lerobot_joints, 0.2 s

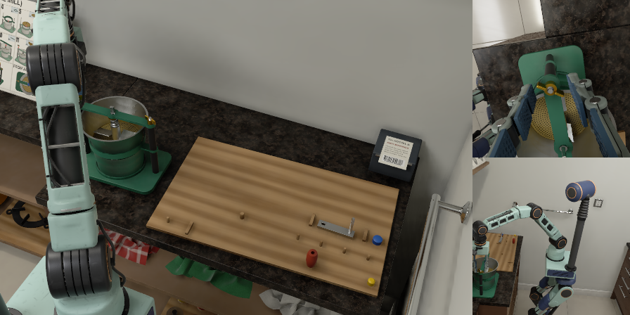R joints -33 37 5 67 -4 76 -59, 515 345 1046, 1 0 -100, 99 12 1, 44. Torso joints 338. Base. Camera -432 -477 2013, 66 25 -71, 38 -92 2
{"j1.pos": -32.8, "j2.pos": 37.4, "j3.pos": 4.9, "j4.pos": 66.9, "j5.pos": -3.7, "j6.pos": 75.5, "j7.pos": -59.2, "grip.pos": 32, "t1.pos": 338.0, "forward.pos": 0.0, "left.pos": 0.0, "turn_left.pos": 0.0}

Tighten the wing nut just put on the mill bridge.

{"j1.pos": -29.8, "j2.pos": 37.4, "j3.pos": 9.8, "j4.pos": 67.2, "j5.pos": -6.6, "j6.pos": 75.3, "j7.pos": -79.9, "grip.pos": 3, "t1.pos": 338.0, "forward.pos": 0.0, "left.pos": -0.1, "turn_left.pos": 0.0}
